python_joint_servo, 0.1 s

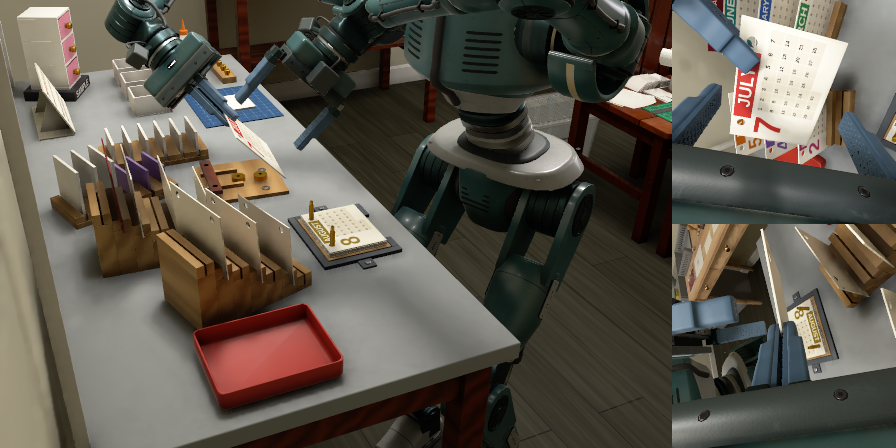R joints 109 55 -114 91 -25 70 -27, 452 -164 1025, -20 78 -60, 64 -36 -68, 1. L joints 118 7 -104 116 -117 63 3, 412 -107 1025, 61 -35 -71, -62 36 -70, 110. Torso joints 355. Base. Camera 1125 682 1464, -63 -59 -51, -68 73 0
right.servo_j([1.910, 0.959, -1.988, 1.594, -0.441, 1.226, -0.471])
right.gripper.move(0.001)
left.servo_j([2.064, 0.122, -1.820, 2.031, -2.034, 1.094, 0.044])
left.gripper.move(0.110)
torso.move(0.355)
base.move(0.000, 0.000, 0.000)

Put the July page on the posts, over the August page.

right.servo_j([1.901, 0.964, -1.988, 1.580, -0.422, 1.248, -0.462])
right.gripper.move(0.000)
left.servo_j([2.058, 0.124, -1.825, 2.036, -2.050, 1.092, 0.053])
